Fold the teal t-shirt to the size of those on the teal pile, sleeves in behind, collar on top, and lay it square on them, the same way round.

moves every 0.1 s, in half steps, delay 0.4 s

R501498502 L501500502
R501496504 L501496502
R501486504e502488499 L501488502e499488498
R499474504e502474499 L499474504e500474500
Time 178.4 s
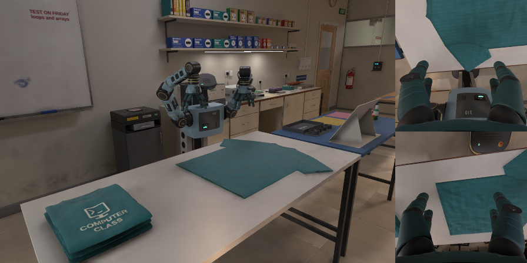C516 R491562609500600500583500556112t519434631i519566631m481566631r481434631e444543658 L572572668500600500418500443112t519566631i519434631m481434631r481566631e586539741

R499458503e500458500 L499458504e502458499
R499444503e504448499 L499444504e501448497
R501432502e508440499 L501432502e498444494
R501430502e510440499 L501430502e496442495
R501434504e508440499 L501434502e497442497
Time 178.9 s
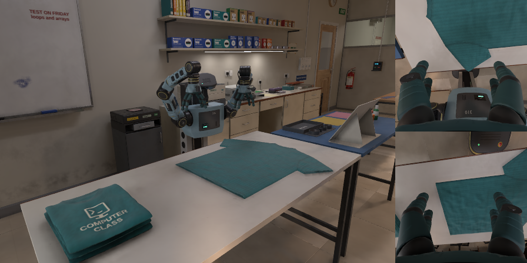C516 R491561609500600500583500556112t519434631i519566631m481566631r481434631e445542658 L572571668500600500418500443112t519566631i519434631m481434631r481566631e585538741

R501438504e504442499 L499438503e499442498
R499438504e502442499 L499440504e501442497
R499438503e501442497 L499440504e501442497
R499440503e502442499 L501440504e501442497
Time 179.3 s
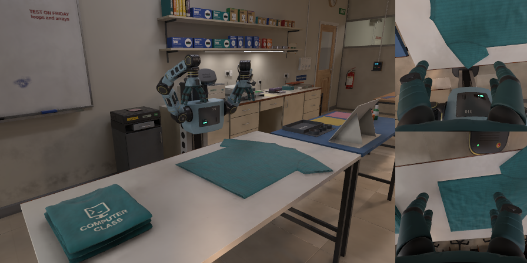C516 R491551609500600500583500556112t519434631i519566631m481566631r481434631e445533658 L572561668500600500418500443112t519566631i519434631m481434631r481566631e585529740

R501444502e499442498 L501444502e502442499
R501440504e502442499 L501442502e499442498
R501440504e502442499 L501442502e499442498
R501442504e502442499 L501442502e499442498
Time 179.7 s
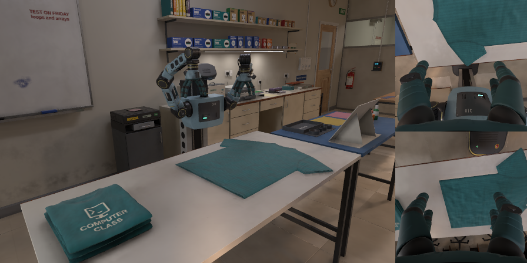C516 R491543609500600500583500556112t519434631i519566631m481566631r481434631e446524658 L572553669500600500418500443112t519566631i519434631m481434631r481566631e585520740

R501440502e502442499 L499440504e499442498
R499440503e501442497 L499440504e502442499
R499440503e501442497 L499442504e502442499
R499446504e497442499 L501446502e502442499
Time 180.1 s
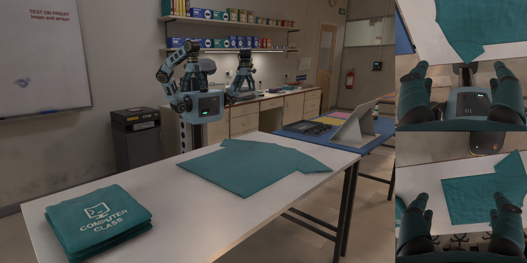C516 R491532609500600500583500556112t519434631i519566631m481566631r481434631e446515658 L572543668500600500418500443112t519566631i519434631m481434631r481566631e585511740

R501454504e493444498 L501454502e504442501
R501466504e493458498 L501466502e504456501
hold
hold
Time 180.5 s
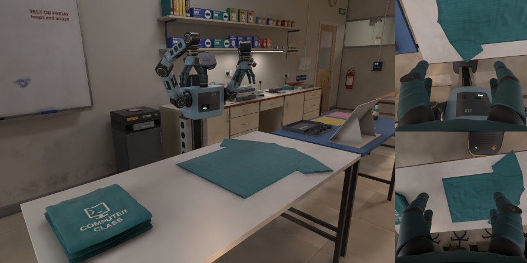C516 R491523609500600500583500556112t519434631i519566631m481566631r481434631e446506658 L572533669500600500418500443112t519566631i519434631m481434631r481566631e585502740

hold
hold
B500499500
B502492503
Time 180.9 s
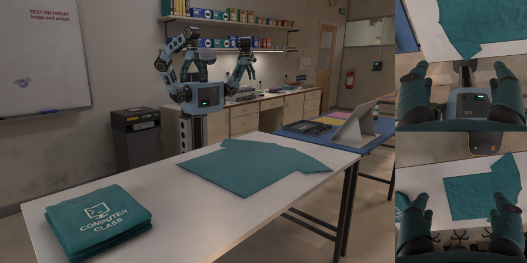C516 R491517609500600500583500556112t519434631i519566631m481566631r481434631e444498658 L572527668500600500417500444112t519566631i519434631m481434631r481566631e586494741

B506480506
B510466510
B513455513
B515448516
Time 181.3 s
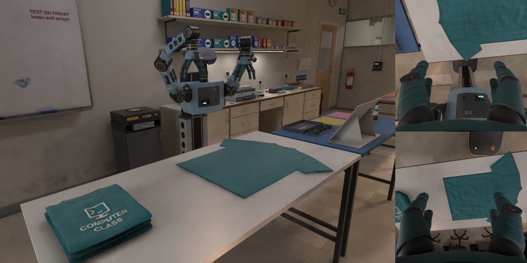C516 R491517609500600500583500556112t519434631i519566631m481566631r481434631e444498657 L572527668500600500418500443112t519566631i519434631m481434631r481566631e586494741

B517443517
B517442518
B516444518
B515449516
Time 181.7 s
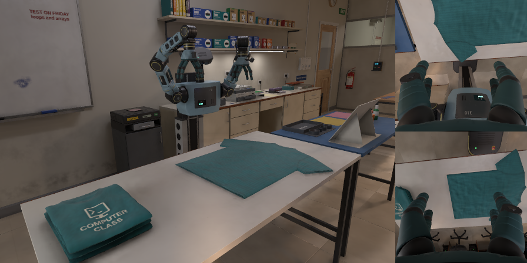C516 R487517599500600500581500558112t519434631i519566631m481566631r481434631e438498646 L567527661499600500419499441112t519566631i519434631m481434631r481566631e577494732

B513456513
B510467510
B506479506
hold
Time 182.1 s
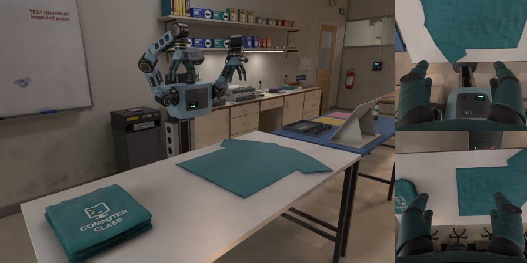C516 R477517576500600500578500563112t519434631i519566631m481566631r481434631e428498624 L553527642500600500423500437112t519566631i519434631m481434631r481566631e562494718

hold
hold
hold
hold
